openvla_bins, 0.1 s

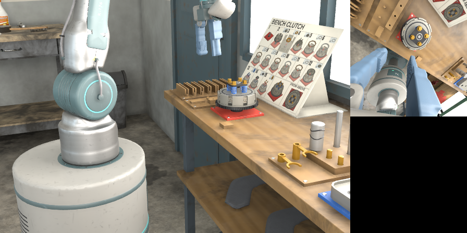R 125 -201 1372, 12 97 19, 62 8 -78, 50. Base. Camera 437, -3 -95 -31

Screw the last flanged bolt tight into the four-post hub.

done
